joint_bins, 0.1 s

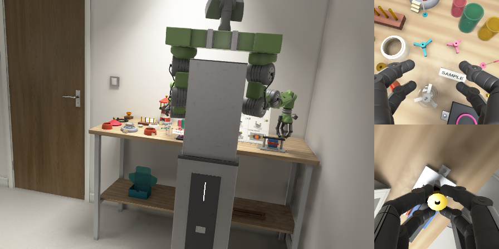R joints 29 -7 96 5 38 -115 157, 480 -421 102, 0 0 -100, -85 -53 0, 9, tips 19 -11 147, 18 14 147, -18 12 147, -18 -10 145. L joints 15 -23 69 71 31 -101 120, 568 330 149, 52 15 -84, 24 -97 -3, 64, tips 18 40 147, 18 -40 146, -18 -40 146, -18 40 147. Torso joints 814. Base. Camera -1416 -90 544, 96 15 -22, 17 -98 8

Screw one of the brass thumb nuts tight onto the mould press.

128 128 128 128 128 128 128 48 127 126 129 128 131 129 128 131 129 128 124 129 128 128 128 128 128 128 128 131 128 128 128 128 128 128 128 128 128 128 128 128 128 128 128 128
